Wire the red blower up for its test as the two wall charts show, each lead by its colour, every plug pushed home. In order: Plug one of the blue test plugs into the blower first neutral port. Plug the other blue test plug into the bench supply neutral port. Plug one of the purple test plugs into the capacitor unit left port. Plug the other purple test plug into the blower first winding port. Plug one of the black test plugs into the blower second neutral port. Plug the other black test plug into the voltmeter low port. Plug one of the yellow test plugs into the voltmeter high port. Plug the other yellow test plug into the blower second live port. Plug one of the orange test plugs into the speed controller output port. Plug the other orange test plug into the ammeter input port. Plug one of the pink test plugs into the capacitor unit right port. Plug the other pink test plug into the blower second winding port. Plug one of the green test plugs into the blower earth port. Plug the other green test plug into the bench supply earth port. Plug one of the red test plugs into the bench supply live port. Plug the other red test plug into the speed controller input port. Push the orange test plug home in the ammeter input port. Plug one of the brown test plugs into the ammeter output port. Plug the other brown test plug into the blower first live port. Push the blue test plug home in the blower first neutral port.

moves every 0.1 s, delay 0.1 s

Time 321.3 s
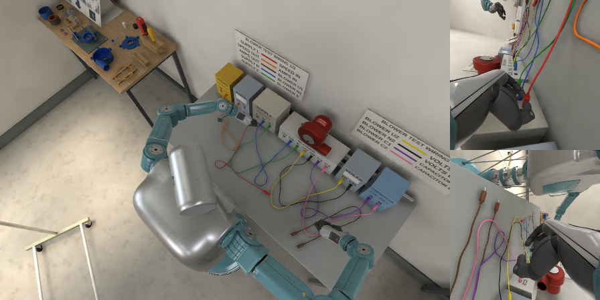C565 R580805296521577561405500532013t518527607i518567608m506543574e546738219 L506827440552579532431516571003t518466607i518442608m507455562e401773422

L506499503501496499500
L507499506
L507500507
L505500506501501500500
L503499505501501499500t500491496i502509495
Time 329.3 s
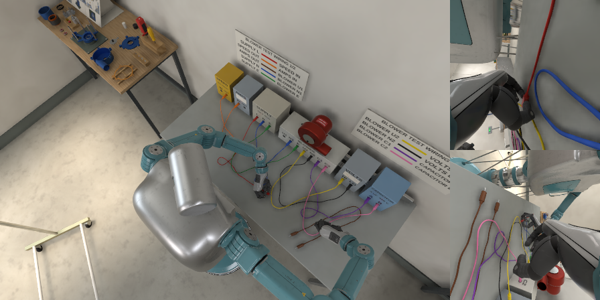C565 R580805296521576561405500532013t518527607i518567608m506543574e546738219 L520839339553576463558500582002t518466606i519441607m506456572e446784397

L500479501500497500500m500500497
L500470500500492500500t501487494i501513493m500500497
L500467500500486500500t501492496i500509495m500500497
L500467500500482500500t501493497i501508496m500500497
L500469500500481500500t501493496m500500497e490481520
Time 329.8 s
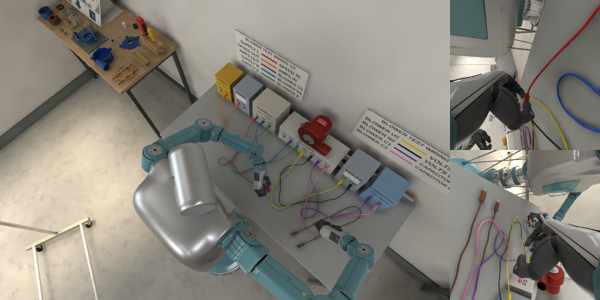C565 R580805296521576561405500532013t518527607i518567608m506543574e546738219 L520824340559577474542499591002t518466606i518442608m506456566e442778406

L499472500500484500500m500500497e494480517
L499479500499489500500e497486511
hold
Lm500499499
L500500500
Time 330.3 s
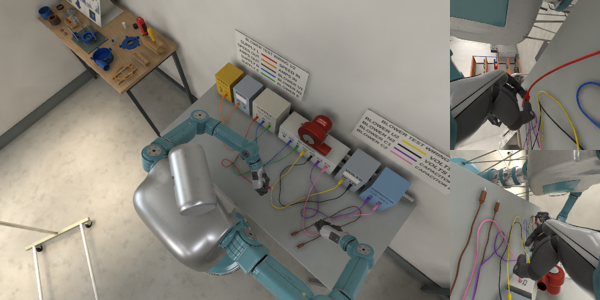C565 R580805296521576561405500532013t518527607i518567608m506543574e546738219 L520816340562576483526500597002t518466606i519442608m506455563e440772411

hold
B500501500
B500507500
B500517500
B500528500
B500539500
B501548500
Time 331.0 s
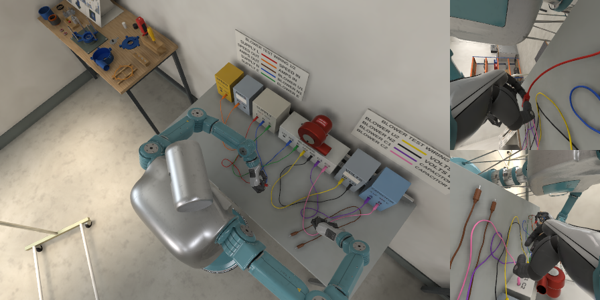C565 R575805300521576561405500532013t518527607i518567608m506543574e541738224 L515816345562577483526500596002t518466606i519442608m506455563e436772416

B501555500
L500500501 B500561500
B500564500
B500564500
B501562500
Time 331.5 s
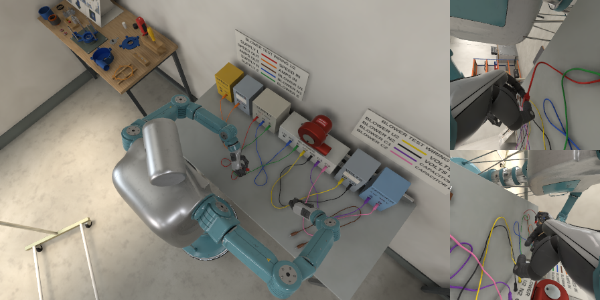C565 R550805325521576561405500532013t518527607i518567608m506543574e514738251 L490816369562576483526500596002t518466606i519442608m506455563e408772442

B501559500
B500553500
B500545501
B500535501
B500525500
